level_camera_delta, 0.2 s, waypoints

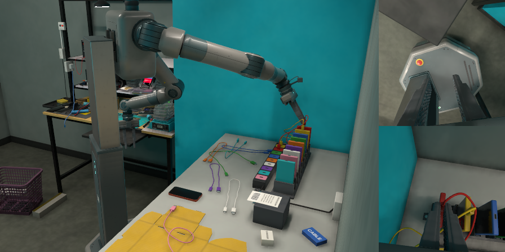R 582 598 1700, 50 83 -24, -44 0 -90, 7. L -369 869 1995, 6 97 -23, 97 0 26, 40. Base. Camera 1605, 0 35 94, 100 0 0

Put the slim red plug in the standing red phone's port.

R500508500500499501493 L500500500500501499500 B500500500
